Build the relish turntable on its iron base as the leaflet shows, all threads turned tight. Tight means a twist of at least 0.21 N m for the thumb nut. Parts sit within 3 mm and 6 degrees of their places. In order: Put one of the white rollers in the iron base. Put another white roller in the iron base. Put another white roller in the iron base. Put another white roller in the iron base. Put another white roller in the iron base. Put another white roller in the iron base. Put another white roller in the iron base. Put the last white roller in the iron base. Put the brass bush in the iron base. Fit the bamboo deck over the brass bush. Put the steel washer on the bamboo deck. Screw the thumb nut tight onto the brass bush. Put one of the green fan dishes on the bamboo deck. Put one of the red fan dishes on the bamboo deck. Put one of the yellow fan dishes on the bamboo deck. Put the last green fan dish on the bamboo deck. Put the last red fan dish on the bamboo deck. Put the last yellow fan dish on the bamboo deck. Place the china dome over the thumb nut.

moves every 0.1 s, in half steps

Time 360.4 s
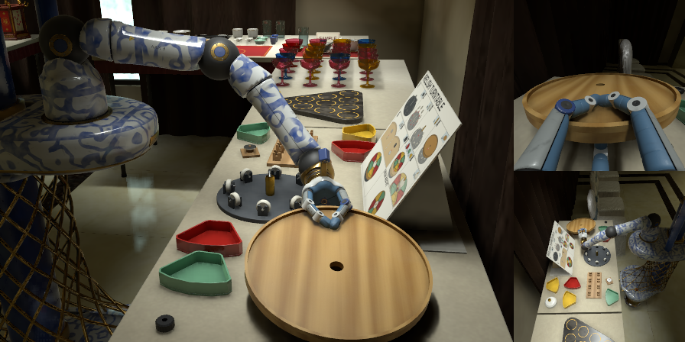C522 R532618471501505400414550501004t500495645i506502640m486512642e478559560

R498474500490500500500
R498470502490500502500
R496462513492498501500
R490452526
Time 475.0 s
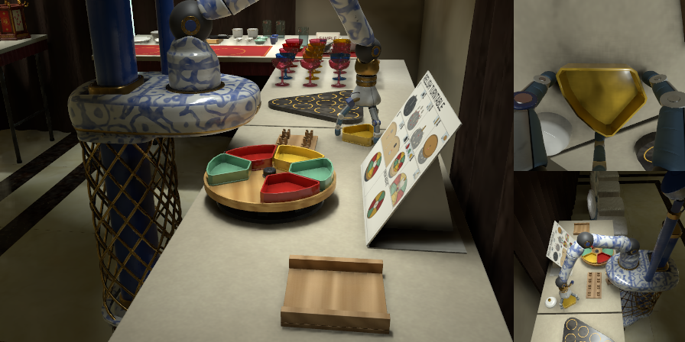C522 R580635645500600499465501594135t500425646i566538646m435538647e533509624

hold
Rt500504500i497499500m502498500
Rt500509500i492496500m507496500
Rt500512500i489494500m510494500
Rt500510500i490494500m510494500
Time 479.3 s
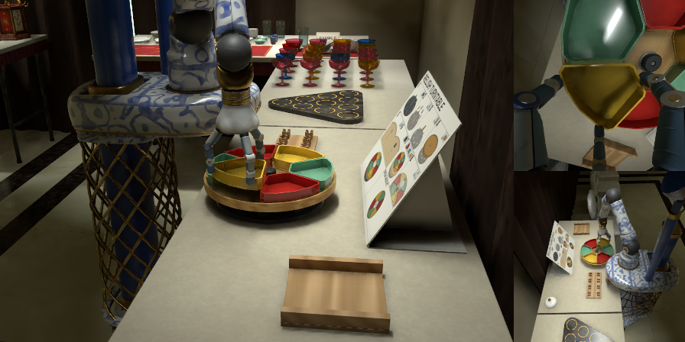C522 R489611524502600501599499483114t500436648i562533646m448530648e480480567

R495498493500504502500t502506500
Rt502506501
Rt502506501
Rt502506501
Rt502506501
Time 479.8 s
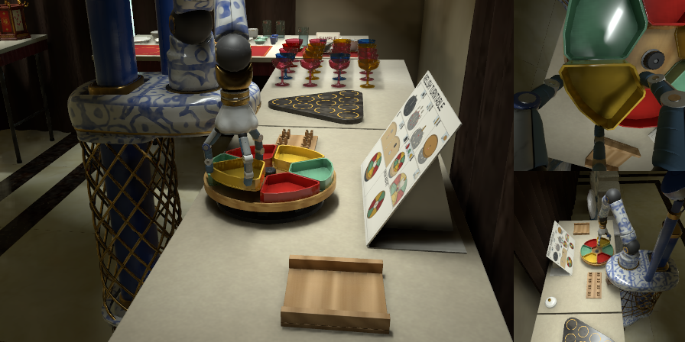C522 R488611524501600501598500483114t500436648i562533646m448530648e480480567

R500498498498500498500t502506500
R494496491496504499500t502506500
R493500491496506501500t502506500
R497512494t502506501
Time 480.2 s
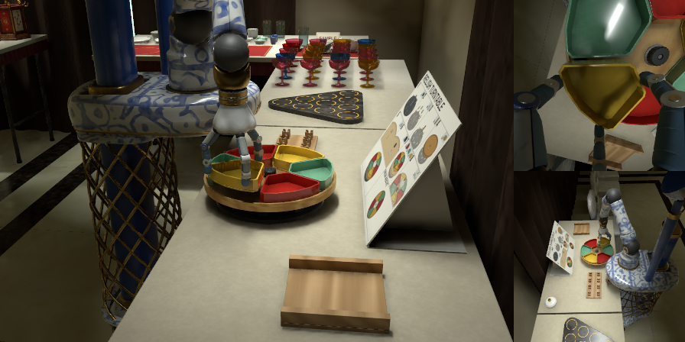C522 R487611522501600499598499480114t500436648i562533646m448530648e480480567

R500520500t502506501
R502520502t502506501i474486502
R503516504t502506500
R503510504t502506500
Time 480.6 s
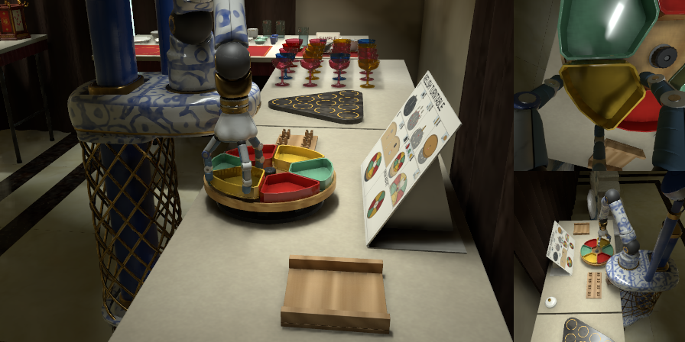C522 R488616523501600499598499480114t500436648i562534646m448530648e481483564

R503508504t502506500
R500508502t502505501m512503500
R500510500t502505501
R498512498t502505501
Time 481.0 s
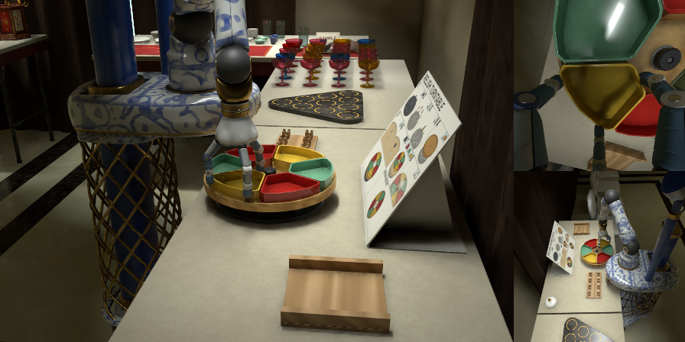C522 R488618523501600499598499480114t500436648i562534646m448530648e482484563

R497508496t502506501
R500502498500498498500t502506500
R502502500t501503500i487493502m505501500
Rt500499500i500500501m500499500
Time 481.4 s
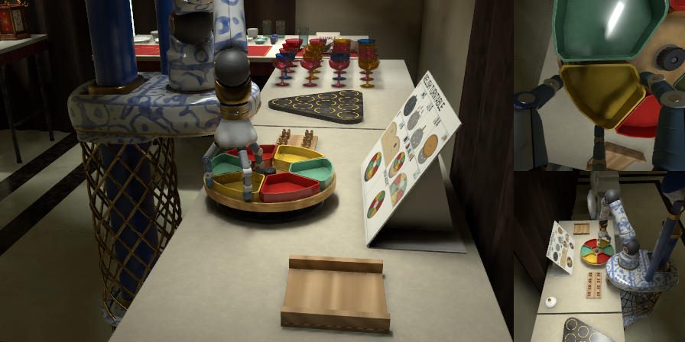C522 R488619523501600499598498481114t500436648i562534646m448530648e481484562

R500500500500500500500i501500500m499501500
R500500500t500498500i501500500m499501500
Rt500498500i501500500m498502500
Rt500497500i502501500m498502500
Rt500492500i505504501m491506500
Rt500493499i503504500m491506499
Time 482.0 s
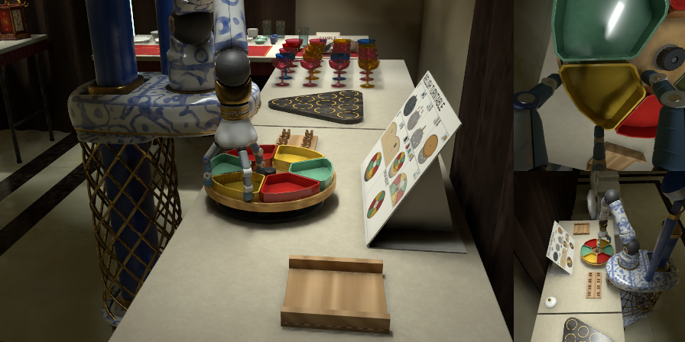C522 R488619523501600499598498481124t500431648i567536646m444532648e481485562

Ri500502500m492505499
Rt500498499i496499500m496503499
hold
hold
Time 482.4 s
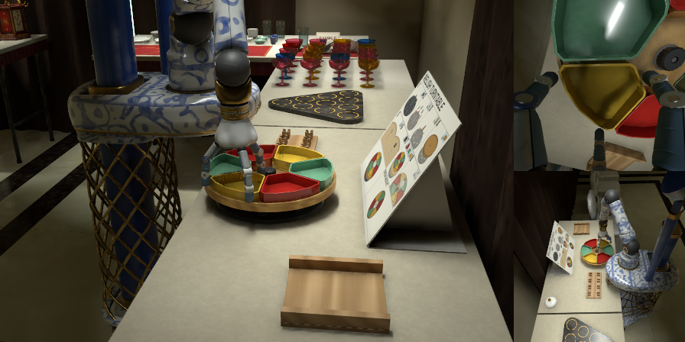C522 R488619523501600499598498481133t500426647i565537647m436537647e481485562

Ri499500500
Rm499500500
hold
R500490500
R500470500
R507460507t500505500i495497500m504498500
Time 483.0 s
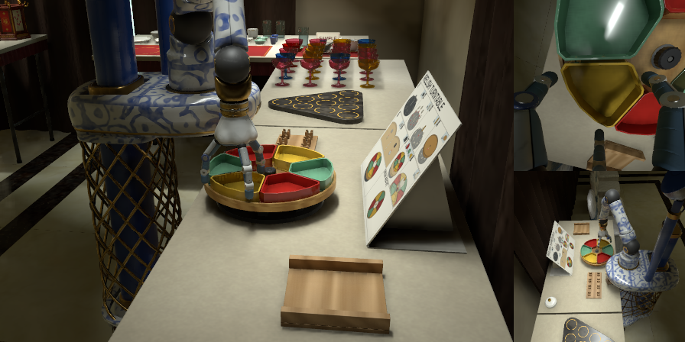C522 R488616523501600499598498481133t500426647i565537647m435537647e481483564

R519466519t500511500i490494500m509495500
R537480539t500511500i490494500m510495500
R558490560t500508500i490494500m509495500
R575496575t500505500i490494500m509495500
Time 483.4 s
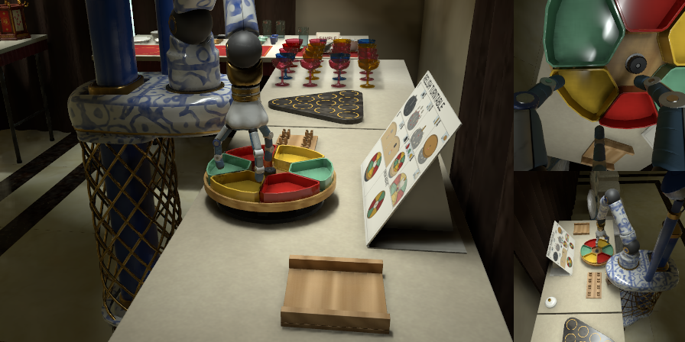C522 R496611531501600498598498481111t500437647i554531647m445532647e484478572

R580500581t500504500i490494500m509494500
R580504582t500505500i490494500m509494500
R580504582t500507500i490494500m510494500
R582504584t500508500i490494500m510494500
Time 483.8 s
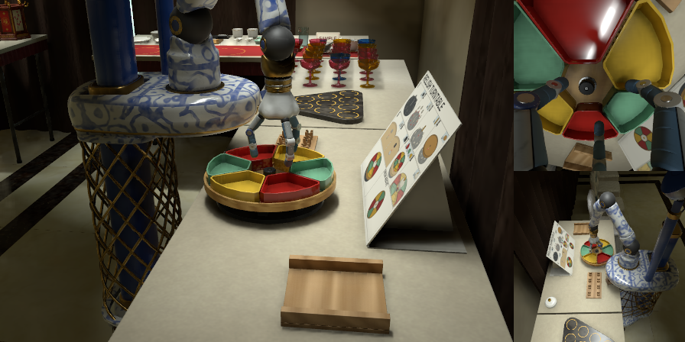C522 R512611546501600498598498481093t500441647i544525647m454526647e494477583

R582506582t500509500i490494500m510494500
R582506582502500502500t500508500i489494500m510494500
R580506582t500508500i489494500m511494500
R580506584t500511500i494497500m511494500
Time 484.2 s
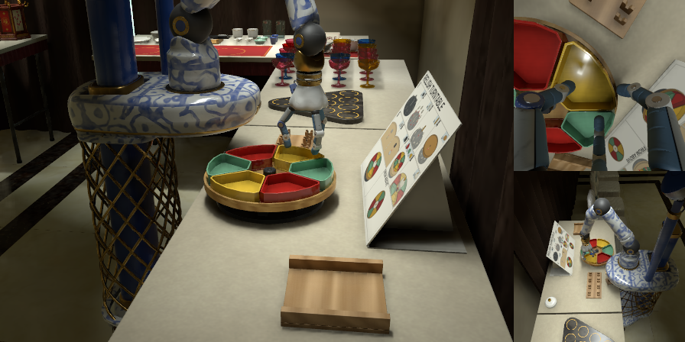C522 R532613566500600499598500480065t500453647i531518647m467519647e504479594

R582504582t500512500i495497500m505497500
R582504582t500513500i497498500m505498500
R582506582t500503499m503499499
R582506582t500504499i492496498m508495498e536524561
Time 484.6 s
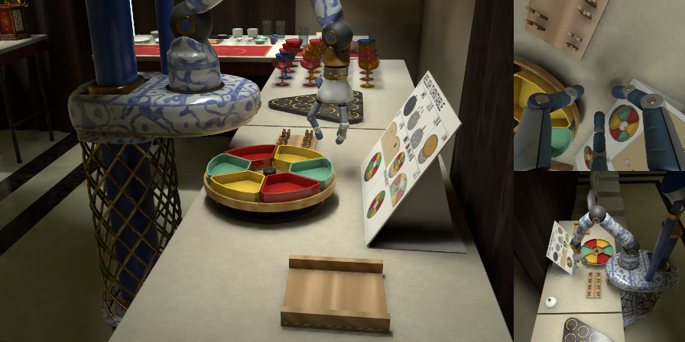C522 R550614584500600499598500480047t500466647i526515647m474515647e512483607

R582506582t500503500i499500500m501499500
R582506584t500504499i497498499m503498499
R582506582t500508498i493496497m507496497
R582504582t500503500i502501500m498501500
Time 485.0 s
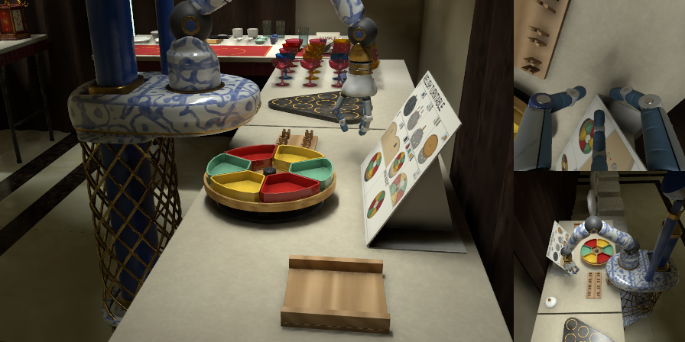C522 R569615602500600499598500480038t500470646i522512646m478512645e520490620

R580504582t500501501
R582506582i506503502
R582506582m497502501
R582506582
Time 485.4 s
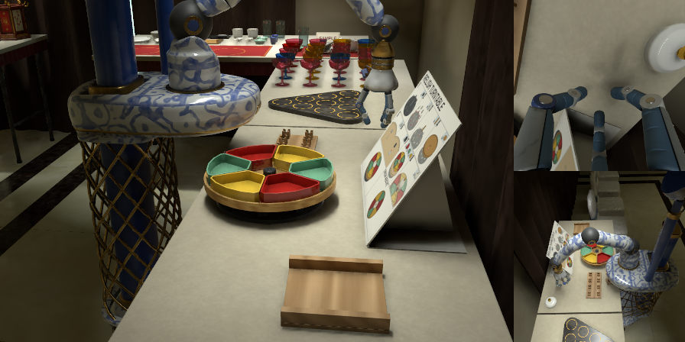C522 R587616620500600499598500481041t500471647i524514646m476514646e526500630

R582506582
R580506581
R579506577
R569504566
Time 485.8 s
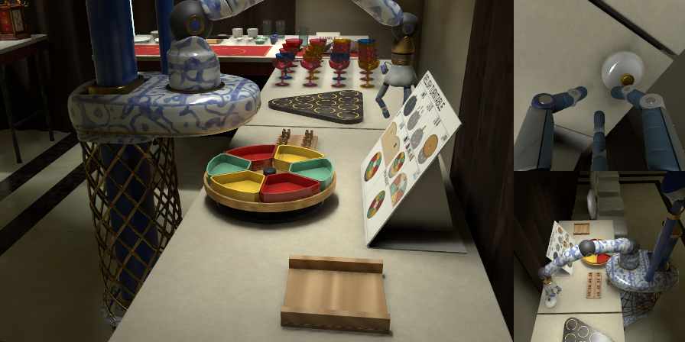C522 R604617638500600499598500481042t500471647i525514646m475514646e533516637

R552504548
R531502528
R514500510
hold
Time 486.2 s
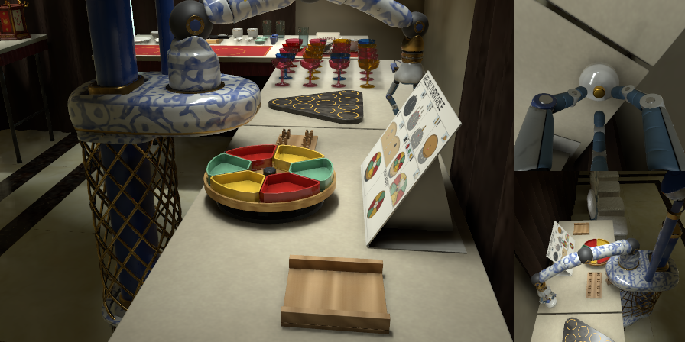C522 R612618645500600499598500481042t500471647i525514646m475514646e536526638

R500500498
hold
R500508498
R500522498
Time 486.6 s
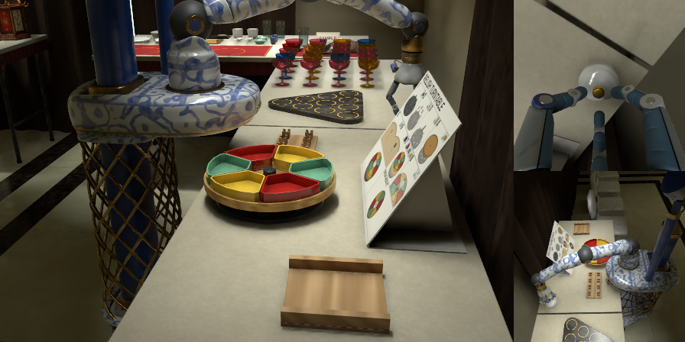C522 R612619645500600500598499481042t500471647i525514646m475514646e536526638

R500534498
R498536498
R498526498
R498512500
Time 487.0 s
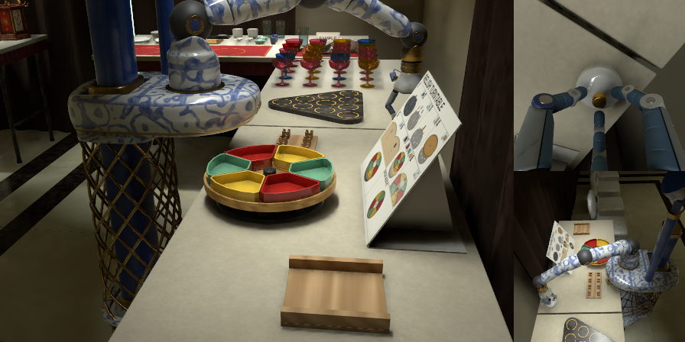C522 R612626645500600500598500481042t500471647i525514646m475514646e537530638

hold
hold
Rt500506500i495498500m504498500
Rt500511500i491495500m509495500
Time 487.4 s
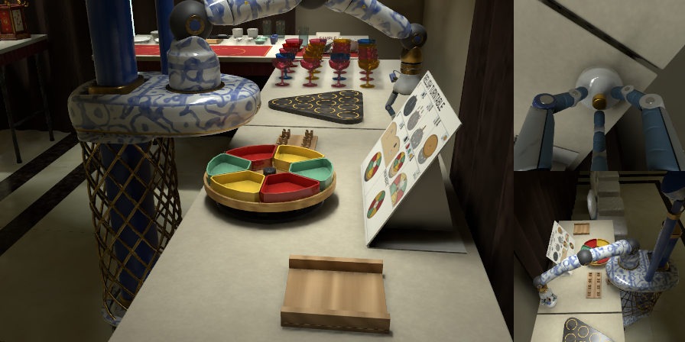C522 R612626645501600500598499481041t500472647i524514647m475514646e537530638

Rt500512500i490494500m510494500
Ri490494500m510494500
Rt500505500i495497500m504497500
Rt500501500i499499500m502499500
Rt500506497i493496496m505497497
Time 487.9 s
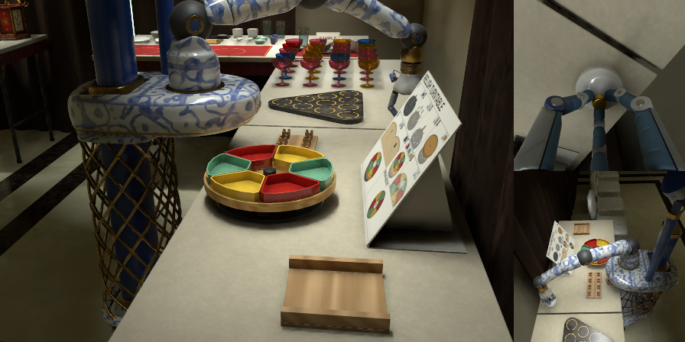C522 R612626645501600500598499481020t500482647i516509648m485508647e537530638

Rt500510495i488493493m510494494
Rm511494494
hold
Ri489493494
hold
Rm510495495
R500486498
R500460498
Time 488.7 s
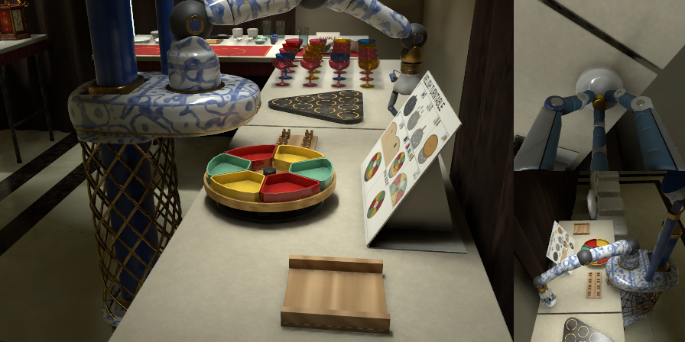C522 R612625645501600500598499481017t500484646i515509647m486508646e537530638

R493430493
R486404486i488492493m511494494
R469398470500500502500t500511495i487491492m512493493
R450408453t500512494i485490491m514492492
